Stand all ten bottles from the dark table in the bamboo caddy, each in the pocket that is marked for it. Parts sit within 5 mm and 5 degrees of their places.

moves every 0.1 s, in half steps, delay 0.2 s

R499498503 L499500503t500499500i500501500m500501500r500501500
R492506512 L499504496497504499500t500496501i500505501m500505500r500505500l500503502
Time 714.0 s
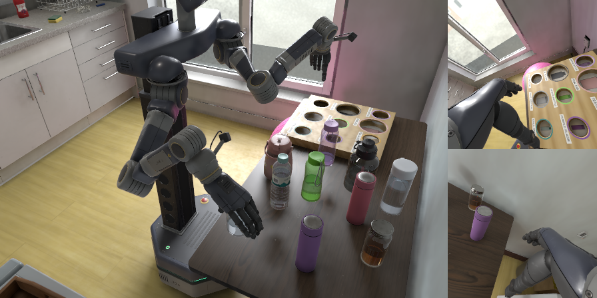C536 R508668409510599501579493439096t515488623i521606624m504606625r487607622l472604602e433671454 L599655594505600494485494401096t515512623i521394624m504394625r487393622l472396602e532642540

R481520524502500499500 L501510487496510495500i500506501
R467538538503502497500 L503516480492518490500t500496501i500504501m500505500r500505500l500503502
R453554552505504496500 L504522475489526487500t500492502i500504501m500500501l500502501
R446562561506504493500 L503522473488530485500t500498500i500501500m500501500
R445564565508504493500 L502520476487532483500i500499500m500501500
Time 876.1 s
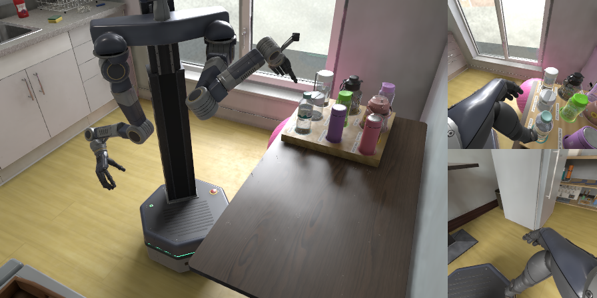C536 R371770570559580490483500402096t515488623i521606624m504606625r487607622l472604602e407707574 L566655590556582509514501401083t515502624i521404626m503405625r487404622l472403606e479653532

done
